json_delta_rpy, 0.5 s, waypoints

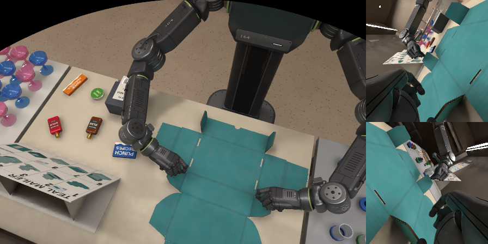R 638 -148 64, 31 32 -90, -5 95 31, 25, tips 13 14 90, 13 66 91, 5 37 62, -8 34 56, -18 33 50. L 638 155 65, 31 -32 -90, 4 95 -32, 25, tips 11 -14 90, 13 -66 91, 5 -37 62, -8 -33 56, -18 -33 50. Base. Camera 903 -6 942, -45 -18 -87, -34 94 -2

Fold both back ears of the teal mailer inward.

{"right": {"position": {"x": 1.9, "y": -32.4, "z": -59.5}, "rotation": {"roll": -7.7, "pitch": 0.4, "yaw": -2.6}, "grip": 0.28, "thumb": {"thumb_x": 1.4, "thumb_y": 1.6, "thumb_z": -0.3}, "index": {"index_x": -0.3, "index_y": -0.6, "index_z": 0.2}, "middle": {"middle_x": 0.2, "middle_y": -0.5, "middle_z": -0.2}, "ring": {"ring_x": 0.2, "ring_y": 0.2, "ring_z": 0.2}, "little": {"little_x": -0.2, "little_y": -0.5, "little_z": -0.6}}, "left": {"position": {"x": 2.6, "y": 34.2, "z": -58.9}, "rotation": {"roll": 7.7, "pitch": 0.4, "yaw": 2.6}, "grip": 0.30, "thumb": {"thumb_x": 3.0, "thumb_y": -2.0, "thumb_z": -1.0}, "index": {"index_x": -0.4, "index_y": 0.3, "index_z": 0.6}, "middle": {"middle_x": -0.3, "middle_y": 0.4, "middle_z": 0.7}, "ring": {"ring_x": 0.0, "ring_y": 0.0, "ring_z": 0.1}, "little": {"little_x": 0.2, "little_y": 0.0, "little_z": -0.1}}, "base": {"forward": -0.1, "left": 0.0, "turn_left": 0.0}}
